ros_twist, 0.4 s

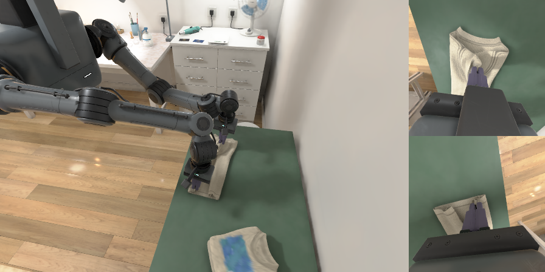R 613 -80 34, -15 0 -99, -99 -6 15, 4. L 633 166 55, -7 0 -100, 100 7 -7, 3. Base. Camera 818 -486 715, -28 67 -69, 93 37 -1

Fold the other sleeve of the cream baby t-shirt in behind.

right_twist: {linear: {x: 0.004, y: 0.001, z: -0.008}, angular: {x: 0.00, y: 0.03, z: 0.00}}
right_gripper: {position: 0.002}
left_twist: {linear: {x: 0.022, y: 0.001, z: -0.032}, angular: {x: -0.02, y: 0.21, z: 0.00}}
left_gripper: {position: 0.002}
cmd_vel: {linear: {x: 0.000, y: 0.000}, angular: {z: 0.000}}
